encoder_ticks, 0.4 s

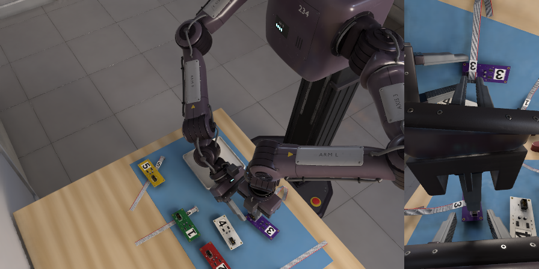R joints 59 -2 -95 60 -34 18 -140, 403 262 29, -23 79 -57, 96 28 0, 54. L joints 95 62 -120 113 -65 -7 154, 401 286 58, 0 0 -100, -27 96 0, 16. Torso joints 739. Base. Camera 770 624 1069, -30 -52 -80, -87 49 0
2721,2027,965,2732,1658,2252,460,54,3134,2751,682,3329,1303,1965,3804,16,739,0,0,2048

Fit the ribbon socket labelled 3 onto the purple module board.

2709,2003,955,2694,1670,2258,453,54,3107,2745,690,3316,1318,1952,3796,0,741,0,0,2048
